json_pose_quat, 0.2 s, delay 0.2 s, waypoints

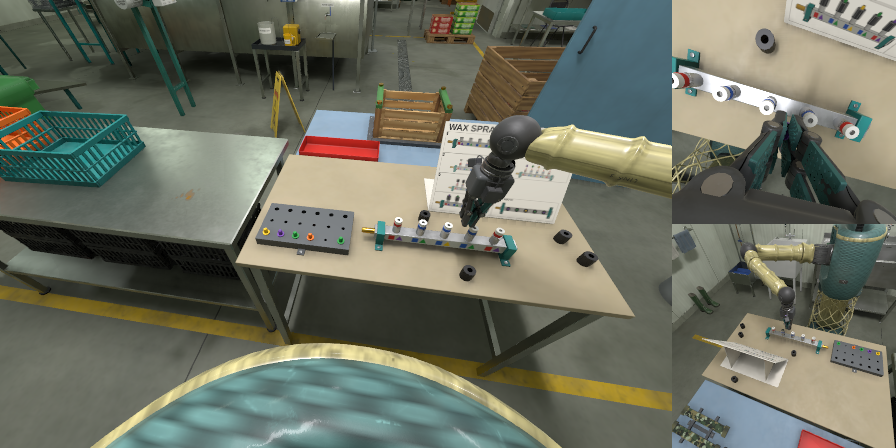R 653 -273 123, 0 2 -100, 0 -100 -2, 6. Base. Camera 129 11 620, 66 10 -74, 15 -99 0
{"arm": {"position": [0.653, -0.273, 0.123], "rotation": [0.008, -1.000, 0.001, 0.001], "gripper": 0.006}, "base": [0.000, 0.000, 0.000]}

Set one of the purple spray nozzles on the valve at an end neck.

{"arm": {"position": [0.663, -0.366, 0.116], "rotation": [0.000, -1.000, 0.000, 0.000], "gripper": 0.000}}
